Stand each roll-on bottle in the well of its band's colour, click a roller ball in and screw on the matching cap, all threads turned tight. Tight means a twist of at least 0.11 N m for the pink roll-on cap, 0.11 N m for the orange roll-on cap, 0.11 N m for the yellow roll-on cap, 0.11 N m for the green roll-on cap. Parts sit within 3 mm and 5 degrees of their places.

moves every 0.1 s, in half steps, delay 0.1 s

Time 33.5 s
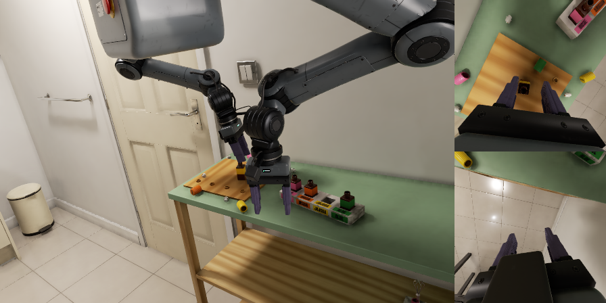C521 R511607419500600500597500474060e576513388 L497611519525597492470500405048e412520547

L488500516
L496500505500498500500
hold
hold
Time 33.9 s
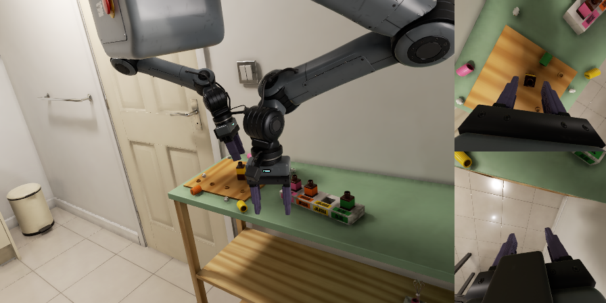C521 R511607419500600500597500474060e576513388 L494611522525597492472500404048e409516549

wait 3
L500512500
L498526499
L500538497
L501542498
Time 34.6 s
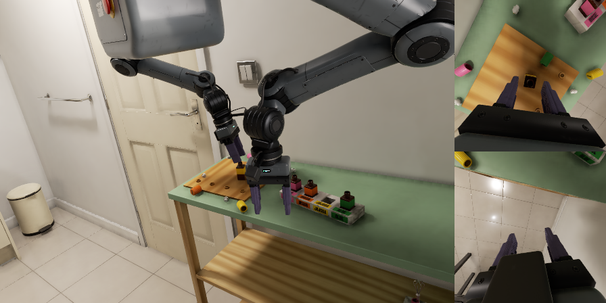C521 R511607419500600500597500474060e576513388 L494614522525597492472500404048e409517548

L501538498
L500530500500500500460
L499522502500500500460
L500514500500500500460
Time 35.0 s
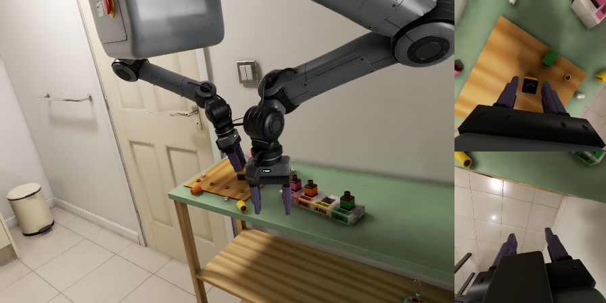C521 R511607419500600500597500474060e576513388 L494622521525597492472500404048e410521545

L498508499
L500502500500500500460
L500500500502498501469
hold
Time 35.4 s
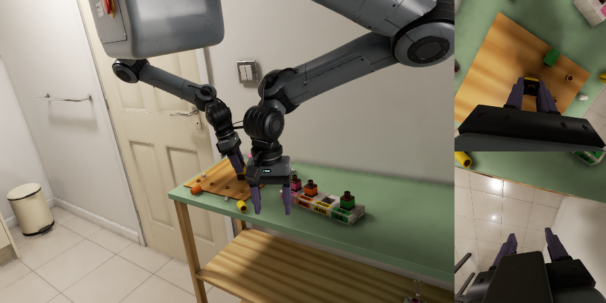C521 R511607419500600500597500474060e576513388 L494624521525597492472500404027e410522544

L500500500500500500500
L500500500
hold
hold
L500486500
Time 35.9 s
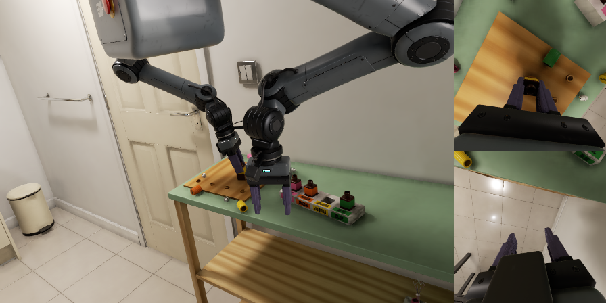C521 R511607419500600500597500474060e576513388 L494624521525597493472500404027e411522544

L500468500
L500448500
L503436500
L511438493500502500500
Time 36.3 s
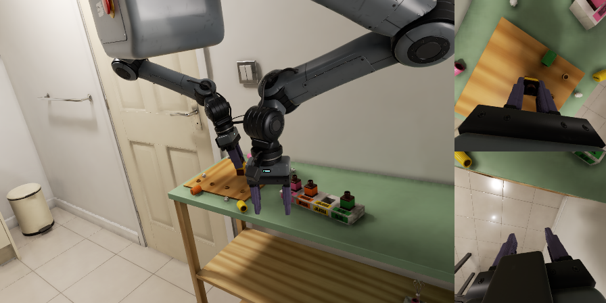C521 R511607419500600500597500474060e576513388 L494617521525597493472500404027e410519547

L519446482500506500500
L534460463500510500500
L547474450500514500500
L561488436499516502500
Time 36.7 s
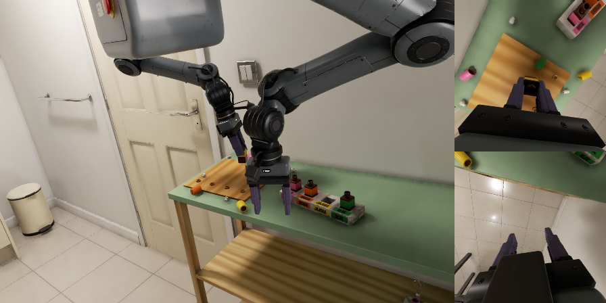C521 R511607419500600500597500474060e576513388 L500605516525597492467500406027e416521548

L567496428499518502500
L572500425500520500500e583564459
L572500425500520500500
L572500422500520500500
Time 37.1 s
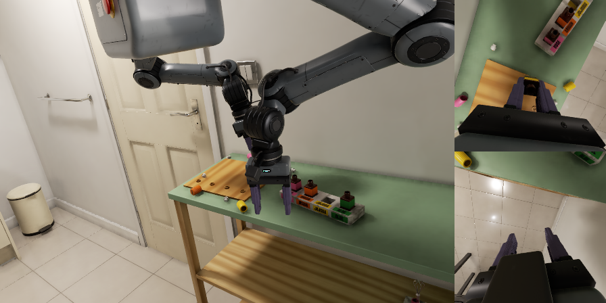C521 R511607419500600500597500474060e576513388 L513604502523597488455500410027e429531542

L572500425500520500500
L572498425500520500500e600520464
L572498425500520500500e603508469
L572500425500520500500
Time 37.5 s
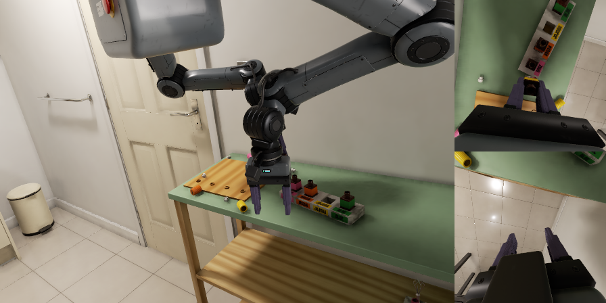C521 R511607419500600500597500474060e576513388 L529604485521597485442500419027e450539533

L571500426500520500500
L568500427500520500500
L566504430500518500500
L553516443500514500500
